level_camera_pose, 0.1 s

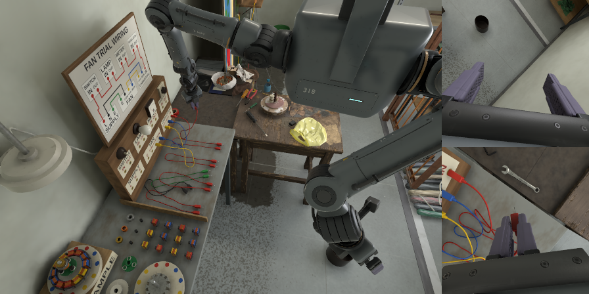R -176 855 1026, -1 97 24, 85 -12 52, 12. L 322 653 205, 52 85 2, 39 -22 -89, 94. Camera 1040, -3 76 65, 100 4 0
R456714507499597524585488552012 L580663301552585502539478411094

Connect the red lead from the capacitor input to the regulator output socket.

R449709507478596520568500573000
